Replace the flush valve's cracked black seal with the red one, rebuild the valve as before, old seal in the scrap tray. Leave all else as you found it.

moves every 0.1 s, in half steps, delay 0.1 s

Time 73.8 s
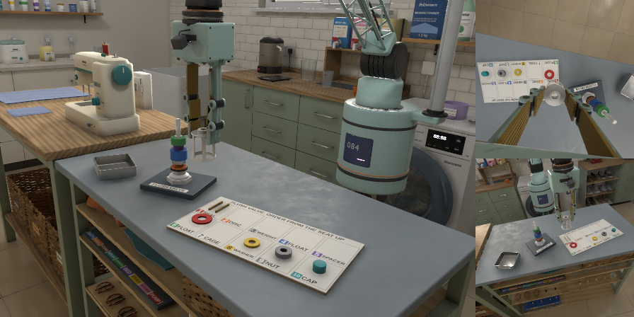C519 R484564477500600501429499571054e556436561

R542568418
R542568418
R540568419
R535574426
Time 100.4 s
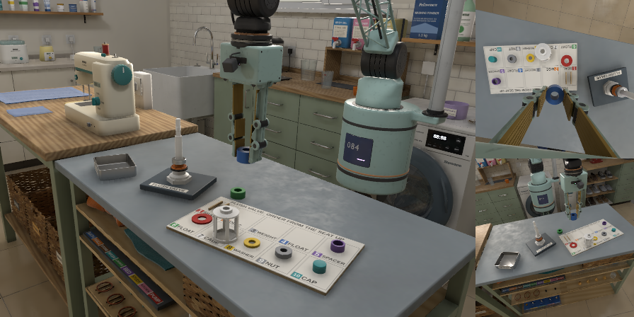C519 R510575479499600502429498571043e569427560

R578556432
R578554432
R576556431
R575556432
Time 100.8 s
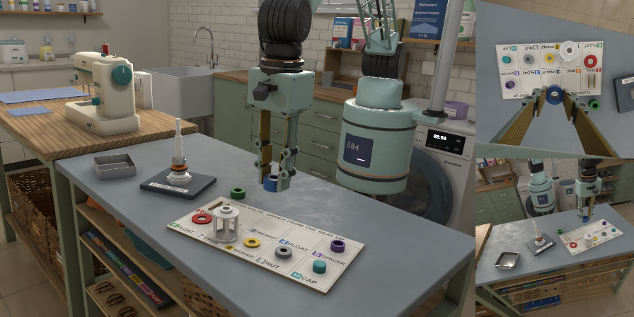C519 R526586464500600502429498571043e575434548

R571564437
R561570448
R540570466
R518560483
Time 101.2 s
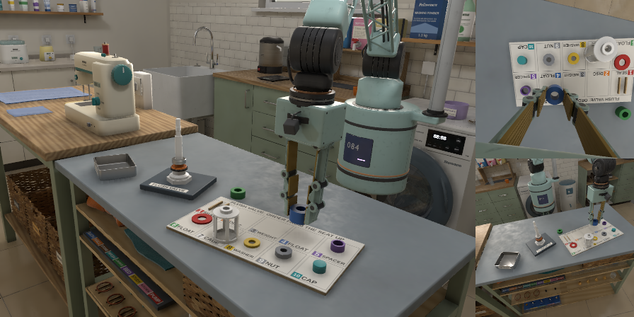C519 R540600452500600502429498571043e582443537

R504544495
R500528500
R498512501
hold
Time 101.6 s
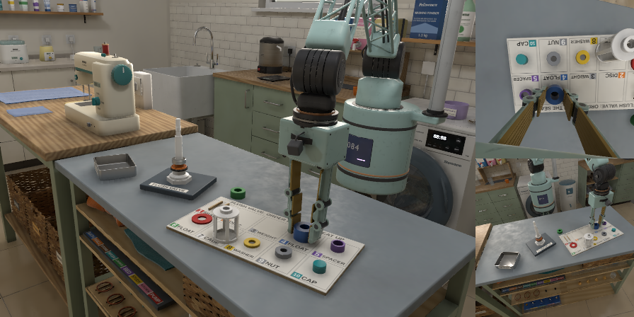C519 R541608451500600501429500571043e581449533

hold
R498502501498500501513
hold
hold
hold
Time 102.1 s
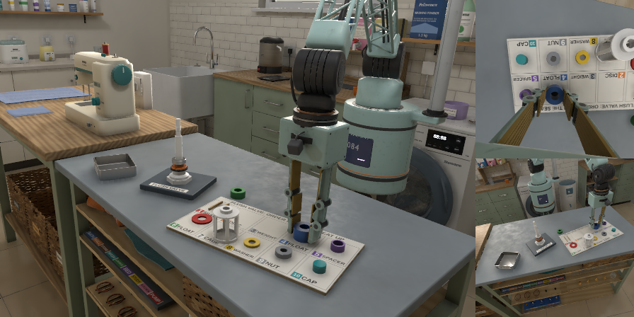C519 R541608451500600500429500571044e581448533

hold
hold
R500488500
R500464500
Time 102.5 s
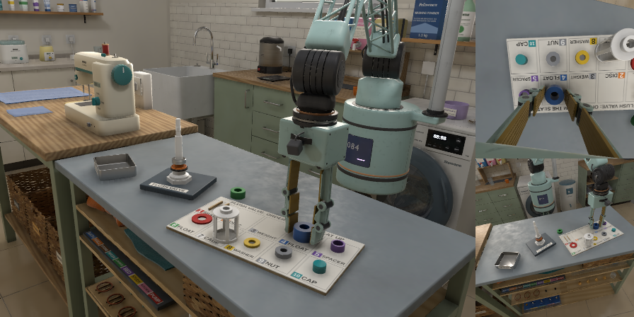C519 R541608451500600500429500571056e581449533

R497432502
R493406507
R475400521
R454410540
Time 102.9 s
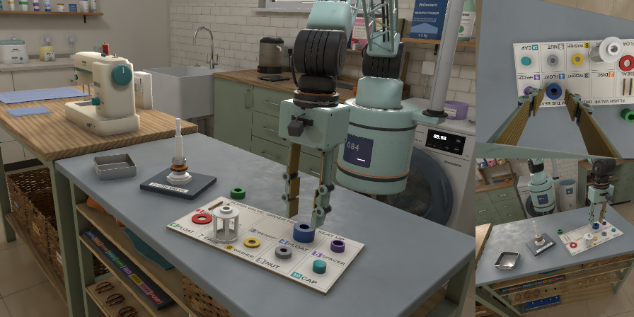C519 R540596452499600499429500571056e583442538

R435432557
R424448567
R420456572
R416460572
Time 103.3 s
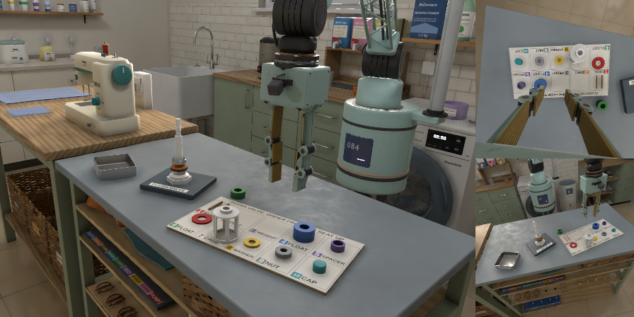C519 R529580462499600499429500571056e579432549

R417460574
R417460574
R418460573
R417458571
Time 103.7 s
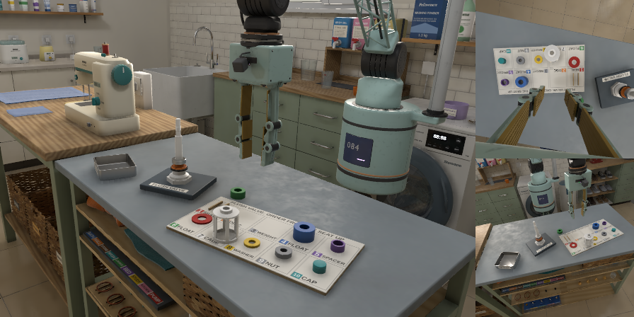C519 R512572477500600499429501571056e571426560

R417458571
R417460574
R417462574
R418462573
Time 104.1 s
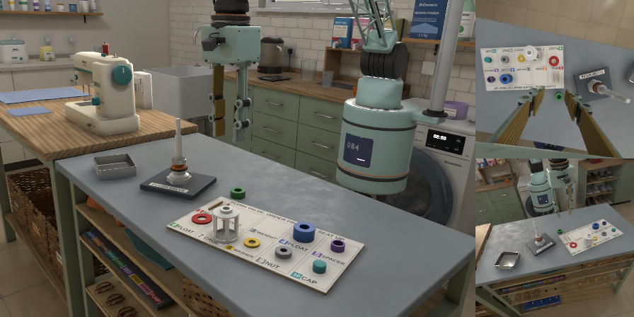C519 R495563492500600499429501571056e564422570

R417466574
R415476575
R413488576
R412494574
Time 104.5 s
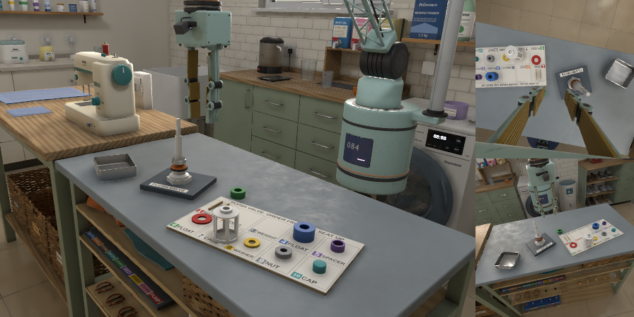C519 R478556508500600499429501571056e556420580

R426504565
R447516547
R470518524
hold
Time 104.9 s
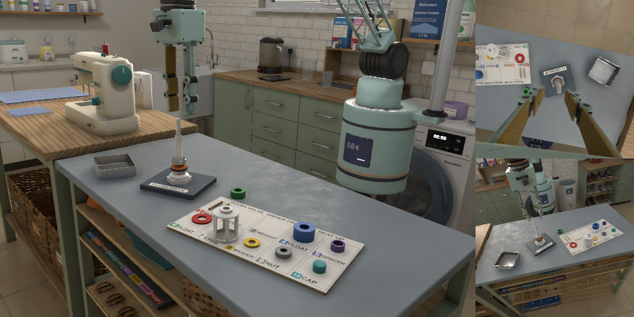C519 R463557521501600499429501571056e548423586

hold
hold
hold
R500524500
